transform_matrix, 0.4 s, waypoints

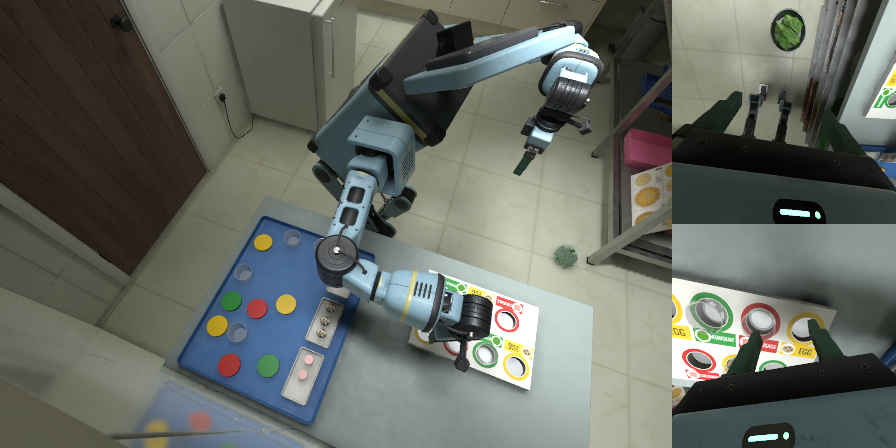R 454 -544 80, 0 0 -100, -84 -55 0, 64. L 432 -23 254, 0 0 -100, 0 -100 0, 110. Base. Camera 314 -857 1009, -26 43 -86, 86 51 0
right matrix: 0.548 -0.837 -0.002 0.454 -0.837 -0.548 -0.003 -0.544 0.001 0.003 -1.000 0.080; gripper: 0.064
left matrix: 1.000 0.001 -0.001 0.432 0.001 -1.000 -0.001 -0.023 -0.001 0.001 -1.000 0.254; gripper: 0.110
base: 0.000 0.000 0.000

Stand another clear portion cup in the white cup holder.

right matrix: 0.549 -0.836 -0.005 0.325 -0.836 -0.549 -0.001 -0.611 -0.002 0.005 -1.000 0.081
left matrix: 1.000 0.001 0.000 0.431 0.001 -1.000 -0.001 -0.023 0.000 0.001 -1.000 0.254
